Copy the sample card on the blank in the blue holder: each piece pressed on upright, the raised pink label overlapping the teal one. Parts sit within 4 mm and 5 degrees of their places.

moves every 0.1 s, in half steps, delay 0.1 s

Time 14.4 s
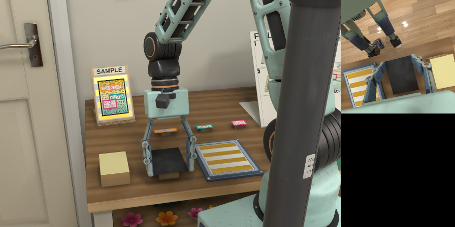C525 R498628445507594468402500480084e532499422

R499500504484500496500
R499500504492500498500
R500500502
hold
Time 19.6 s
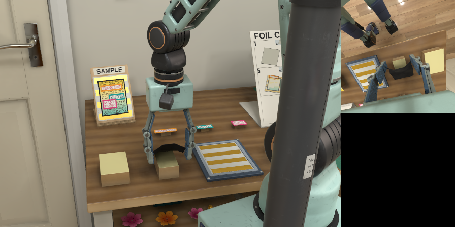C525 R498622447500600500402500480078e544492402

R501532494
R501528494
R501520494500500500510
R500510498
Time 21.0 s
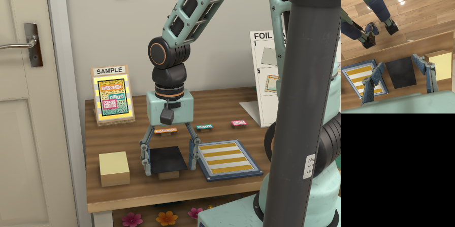C525 R498628446500600500402500479093e541493406

R494500535
R492502543
R493502539
R494500525
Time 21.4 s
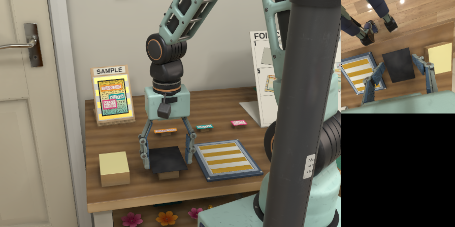C525 R496628454500600499402500480092e537494410

R497500512
R499502504500500500486
R500502500
R500502500
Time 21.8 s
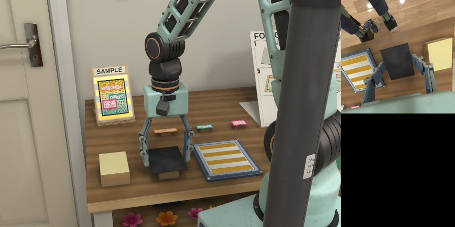C525 R496628456500600499402500480080e537495412

hold
R500502500
hold
hold
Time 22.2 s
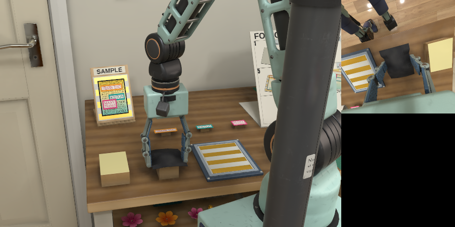C525 R496629456500600500402500480078e536495412

hold
R500488500
R504478501
R523472507
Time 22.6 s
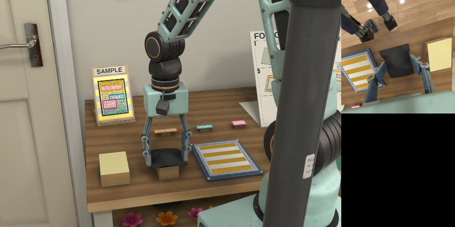C525 R496626456500600500402500479078e538494410

R546474515
R565484520
R577496522
R580500525
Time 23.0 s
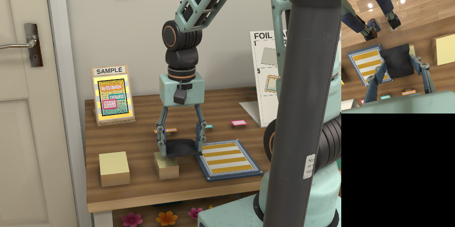C525 R509623460500600500402500479078e544492407

R582500526
R582500526
R578502525
R567516522
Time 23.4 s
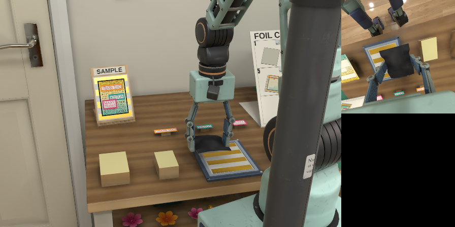C525 R527623466499600499402499479078e549492407

R550532516
R529534509
R512526503
R502516500
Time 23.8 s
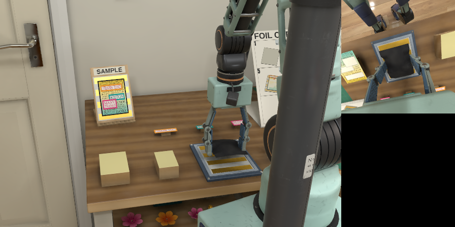C525 R535629468500600499402500479078e547493412

R500508502
R500504500
hold
hold
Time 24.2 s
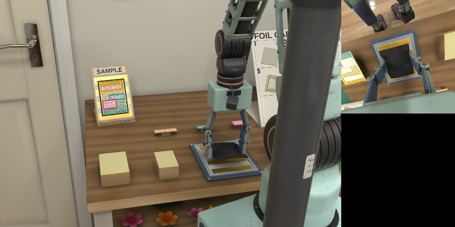C525 R535631468500600500402500480078e547493413

hold
R498504501
R498510501
R500510500
R500508498
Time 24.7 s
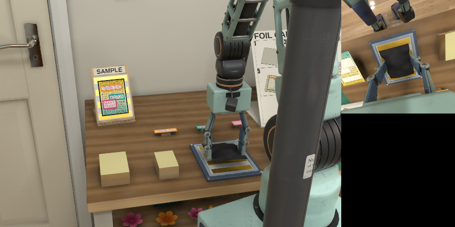C525 R534632468500600500402500479078e546494415

R500504500
R500502502502500500504
hold
hold
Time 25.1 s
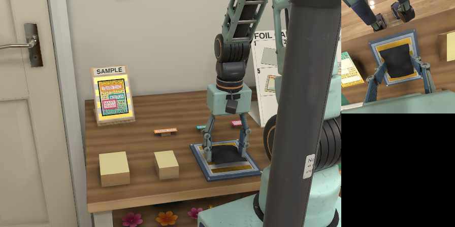C525 R534633468500600501402500480082e546494415

hold
R500500498500500500505
hold
R500498500500500500504
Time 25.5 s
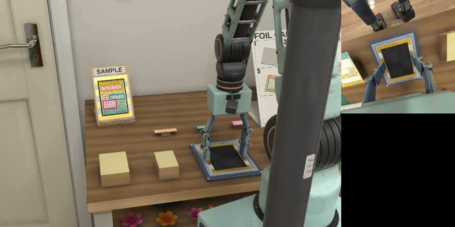C525 R534633468500600501402500480087e546494415

R500494500
R501488496
R505490481
R508496465
